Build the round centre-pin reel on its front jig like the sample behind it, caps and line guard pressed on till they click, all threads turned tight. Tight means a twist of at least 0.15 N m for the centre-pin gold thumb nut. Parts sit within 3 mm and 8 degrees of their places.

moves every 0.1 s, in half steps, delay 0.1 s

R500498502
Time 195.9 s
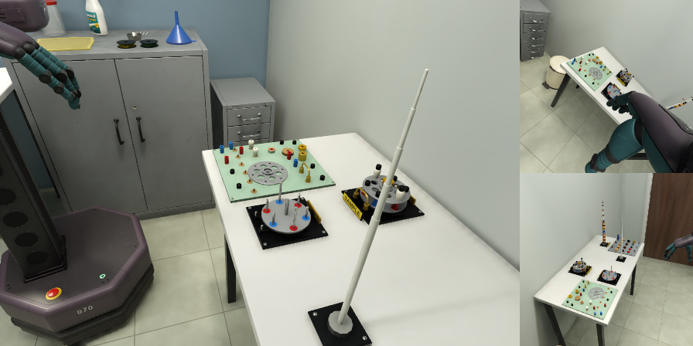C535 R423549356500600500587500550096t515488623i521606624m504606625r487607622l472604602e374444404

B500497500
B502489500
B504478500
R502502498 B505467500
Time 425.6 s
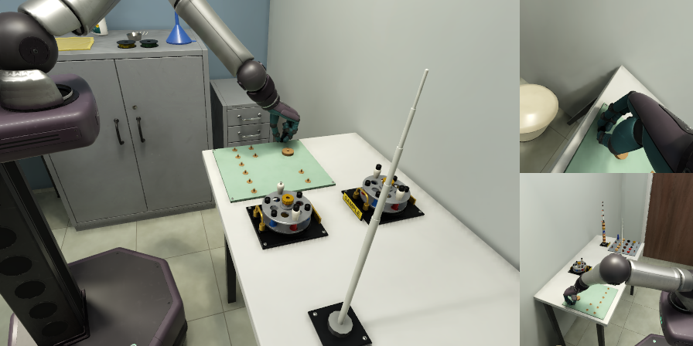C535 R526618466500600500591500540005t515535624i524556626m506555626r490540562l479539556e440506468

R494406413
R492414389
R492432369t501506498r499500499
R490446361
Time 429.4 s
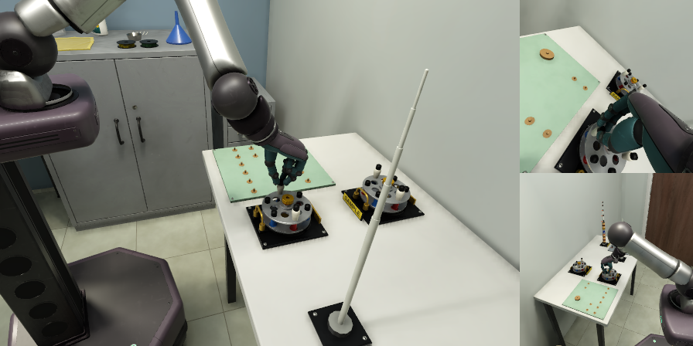C535 R521603390500600500591500540005t515535625i524555626m506554626r490542559l478540554e462496434

Rt501505498i499498499m500498499
Rt500502500i500499500m500499500
Rt500499500i500501500m500501500
Rt500497500i500503500m500503500
Rt500495500i500505500m500505500
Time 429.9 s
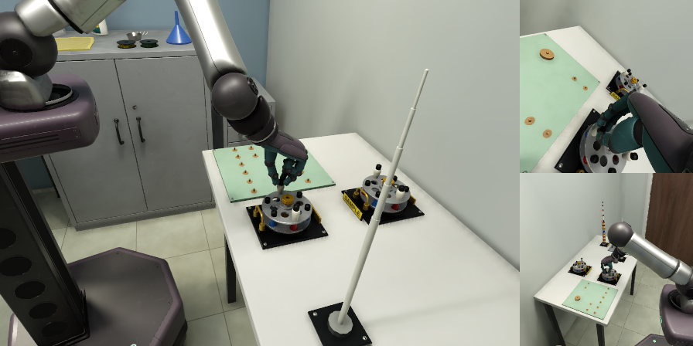C535 R521603390500600500591500540007t515534625i524556626m506555626r490542559l478540554e462496434

Rt500495499i500507499m500508499r500500502l500500502
Rt500499500i500505500r500500503
Rt500501500i499502500m500503500r500500504
Rt500502500l500500502
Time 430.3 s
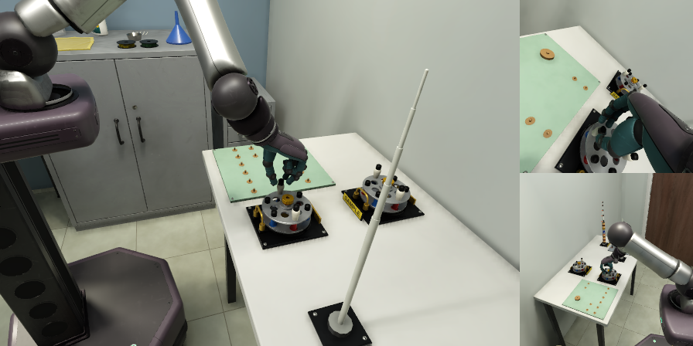C535 R521603390500600500591500540018t515530625i524562626m506563625r490541561l478540555e462496434

R496486498m500499500r500500502
R494474497t500507500i500494500m500494500r500499503l501499504
R494472497t500506500l501499503
R494480499t500506500i500494500m500494500r500499502
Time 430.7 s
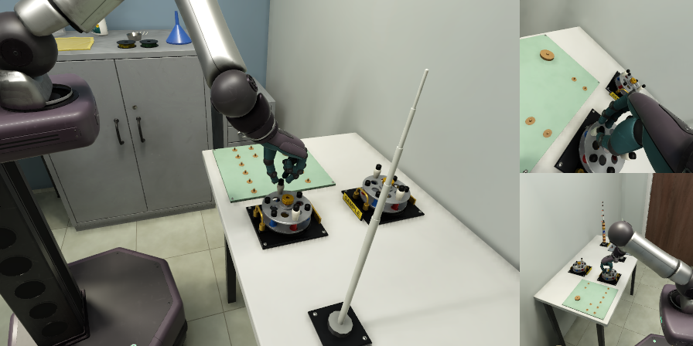C535 R521602390500600500591500540014t515532625i523561626m506561626r490541564l478540558e461495434

Rt500506500i500493500m500494500
Rt500505500i500494500m500494500
Ri500496499m500497499
Rt500506498i499495498m500496498r500500499l500500499
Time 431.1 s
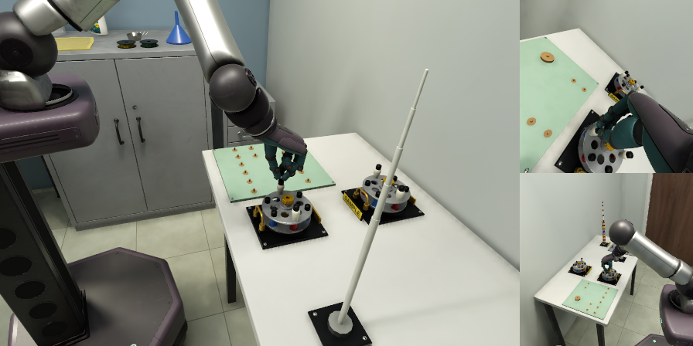C535 R520599390500600500591500540000t515541625i524552626m506552626r490540566l479539560e460493434

Rt501509497i499495498m500496498r500500497l500500498
Rt501509497l501500497
Rt501505499i500500499m500499500r500500497
Ri500501500r500500497l501501498
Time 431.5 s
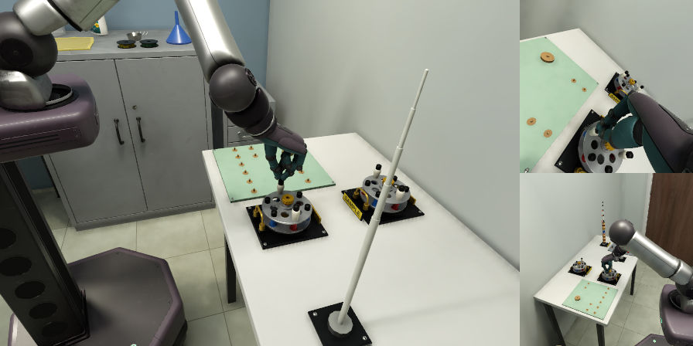C535 R520599390500600500591500540000t514541625i523548625m506550625r490540563l479539557e460493434

Rt501505499r500501498l500501499
Rt501505499r500501500
Rt501504498i501501500r500500501l500500501
Rr500500502
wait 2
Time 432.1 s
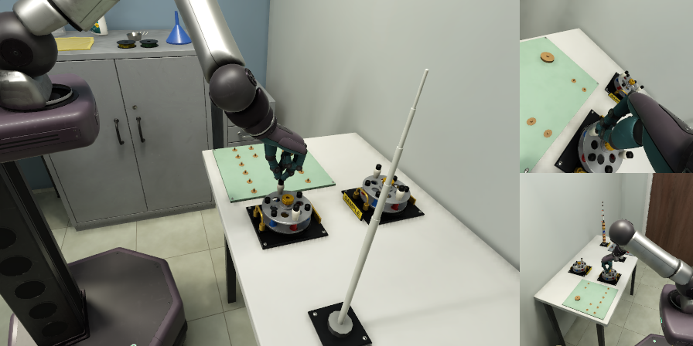C535 R520599390500600500591500540000t514540624i524548625m506551625r490541563l479540557e460493434

Rt500505499m500498500
Ri500501500m500498499r500500499
hold
Rt500504499i500502500m500499499
Rr500500501
Rm500499500l500500501
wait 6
R498500500
R498502500
R498506500
R498508498
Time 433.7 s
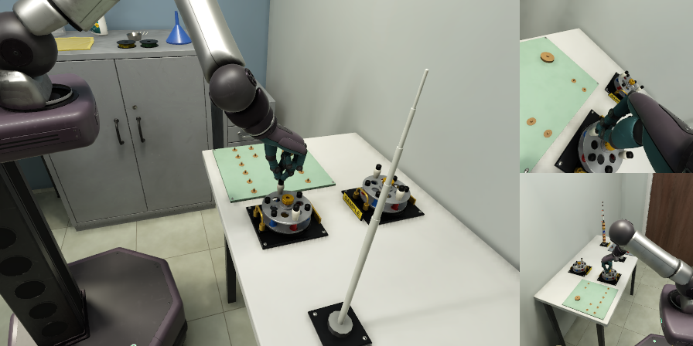C535 R520599390500600500591500540000t514540625i523548625m506550625r490541564l478540558e460493434

R498518498
R496526498
R494534499
R492538499t501508497i500498499m500499500
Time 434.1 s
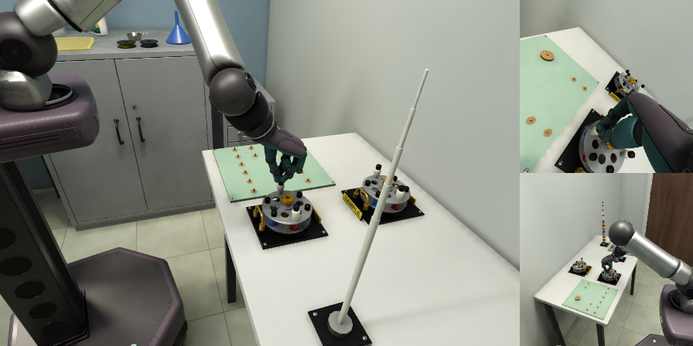C535 R521601390500600500592500540000t514540625i523549625m506548624r490541564l478540558e461494433

R492538499t502514496i499495499m500499500r500500498l501500498
R492536499t502515495i498495498m500499500r500500497
Rt501512497i499497499m500501501l501501498
Rt501510497r500500497l500500498
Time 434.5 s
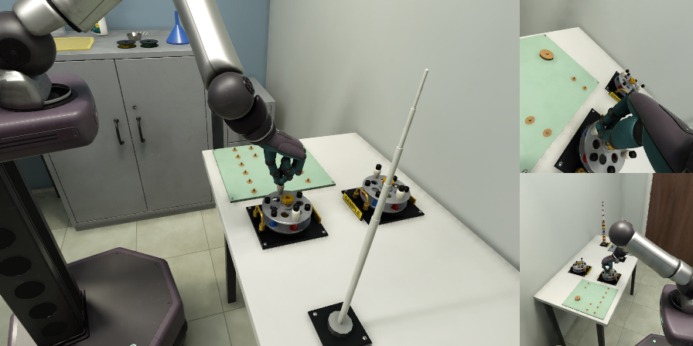C535 R521602389502600500592498540000t515540625i524548625m506546622r490541562l479540556e462495433

Rr500501498l500500498
hold
hold
R496510502e501508508
R500488504i498498499
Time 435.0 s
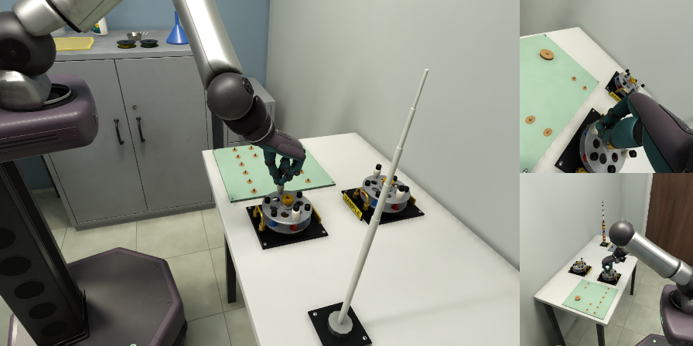C535 R520602389502600500592498540000t514540625i524548625m506547622r490541559l479540554e462495433

R500470504t501502499i500503501m501507503r500500502l500500501
R500452504t501489500i501514502m501518503r499500503l501499503
R498424500t500480500i500525501m500523502r499500504l500499505
R490404495t500480500i501522500m500520500r500500503e455446506
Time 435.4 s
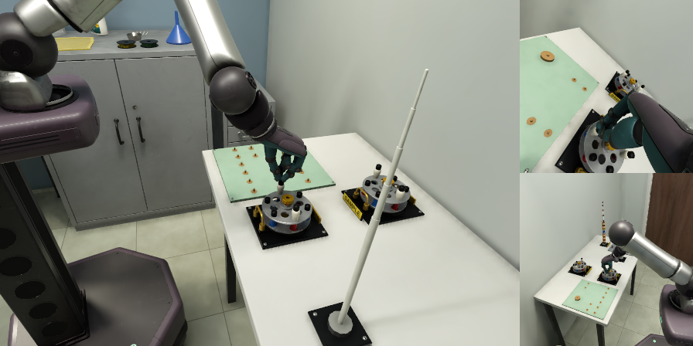C535 R520600390500600500592500540000t515541625i524550626m506551625r490541560l479540554e460493434

R477392490i499513498r500500502l500500502e443438505
R461392485i499506498r500500502l500500501e438434503
R440410477m500501500e438438497
R422436471t500499500r500499501e445444491
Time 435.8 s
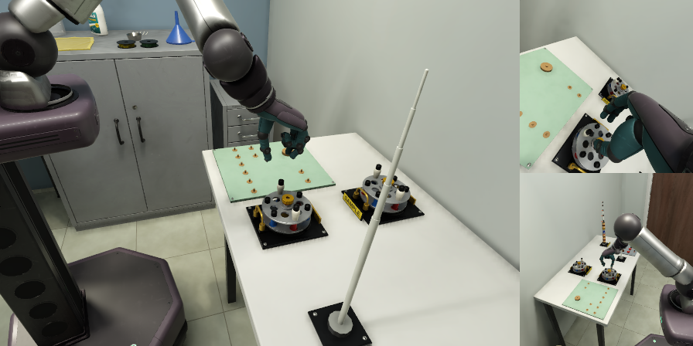C535 R518584389500600500591500540038t515520625i524573626m506574625r490541564l478539559e452484434

R424464471r500499501
R436484476
R459494484
hold
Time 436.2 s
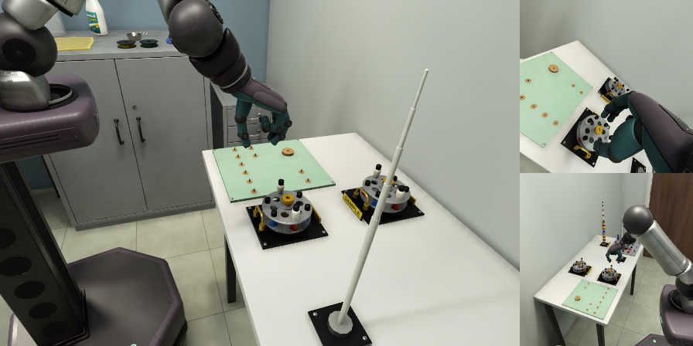C535 R507576385500600500592500540040t515519624i523574625m506574625r490540566l478539559e444477433

hold
hold
hold
hold
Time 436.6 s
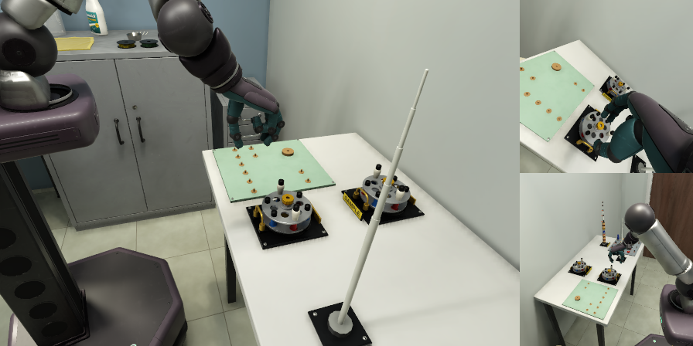C535 R505576384500600500591500540040t515519624i523574625m506574625r490540566l478539559e443476432

hold
hold
hold
hold
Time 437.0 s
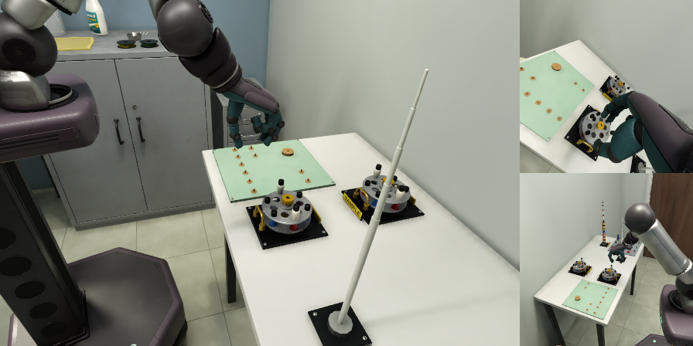C535 R505576384500600500591500540040t515519624i523574625m506574625r490540566l478539559e443476432

hold
hold
